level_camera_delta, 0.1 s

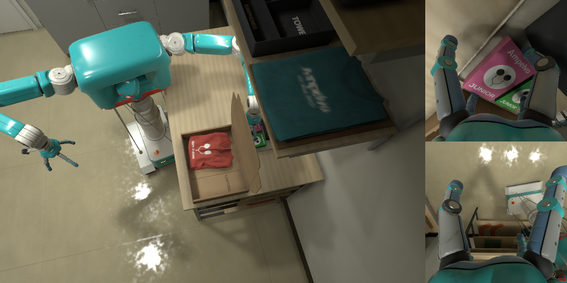R -678 1059 385, -1 100 1, 51 0 86, 126, tips 0 -73 123, 95 0 109, 0 73 123, -96 0 109. L 204 1195 602, 2 100 -7, 97 0 22, 103, tips 0 60 123, 79 0 120, 0 -57 123, -84 0 118. Base. Camera 1226, 0 92 39, 100 0 0

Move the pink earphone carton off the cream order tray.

R500500500t500501500i501500499m500500501r499500499 L499489501500500500485t500486501i496500502m500520500r504500502 B500500500
